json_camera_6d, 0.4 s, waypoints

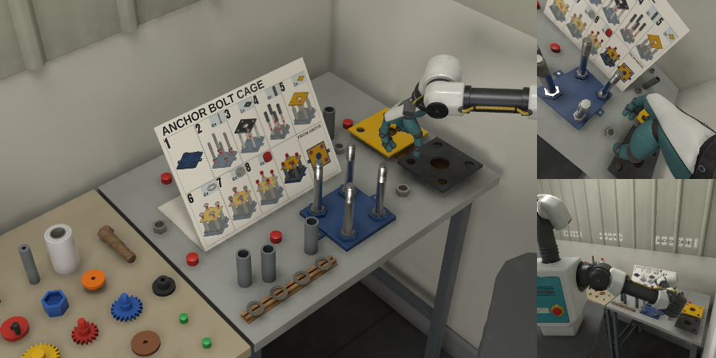R 305 -69 1714, 18 82 55, -74 -26 63, 53, tips 15 13 124, 24 81 126, 6 81 126, -10 40 66, -21 39 59. Base. Camera 1237, -2 -75 -66
{"arm": {"position": [0.305, -0.069, 1.714], "rotation": [-0.653, 0.513, -0.557, -0.736, -0.257, 0.626], "gripper": 0.053, "thumb": [0.015, 0.013, 0.124], "index": [0.024, 0.081, 0.126], "middle": [0.006, 0.081, 0.126], "ring": [-0.010, 0.040, 0.066], "little": [-0.021, 0.039, 0.059]}, "base": [0.000, 0.000, 0.000]}

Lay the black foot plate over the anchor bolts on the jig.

{"arm": {"position": [0.428, -0.038, 1.806], "rotation": [-0.931, 0.259, -0.259, -0.334, -0.310, 0.890], "gripper": 0.053, "thumb": [0.015, 0.013, 0.124], "index": [0.024, 0.080, 0.126], "middle": [0.006, 0.081, 0.126], "ring": [-0.010, 0.040, 0.067], "little": [-0.021, 0.039, 0.059]}, "base": [0.000, 0.000, 0.000]}
